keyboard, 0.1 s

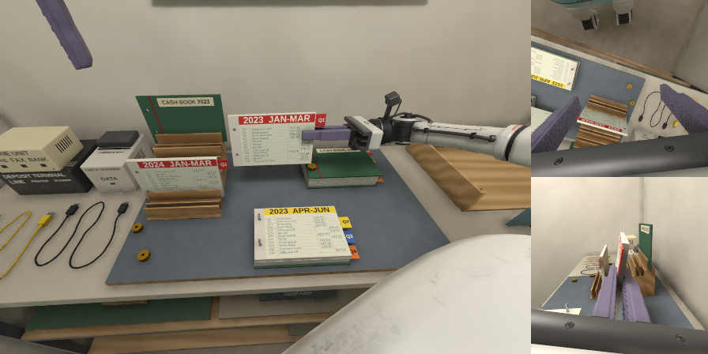R 105 289 467, -100 2 -3, -2 20 98, 9. L -203 37 145, 0 100 0, -87 0 -50, 128. Base. Head -30 43. Camera 494, 0 69 73, 100 0 0

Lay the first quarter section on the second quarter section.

R> d4 f3 s12 k6 l1 x9
